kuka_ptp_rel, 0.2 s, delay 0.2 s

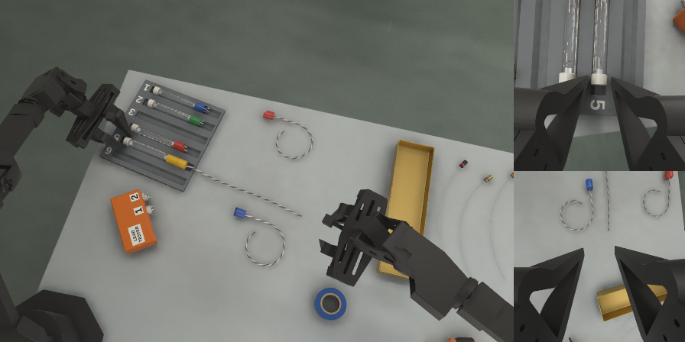R joints 57 18 81 -1 56 159, 347 -23 986, 24 35 -91, 96 -23 16, 36. L joints -9 34 85 29 75 57, 511 448 841, -11 -49 -87, -98 22 0, 27. Camera 130 64 1785, 36 7 -93, 19 -98 0

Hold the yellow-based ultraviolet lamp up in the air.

R: GRIP(36.3)
L: PTP_REL {A1 -0.22, A2 -0.13, A3 -0.56, A4 -0.30, A5 1.11, A6 0.36}
L: GRIP(26.2)
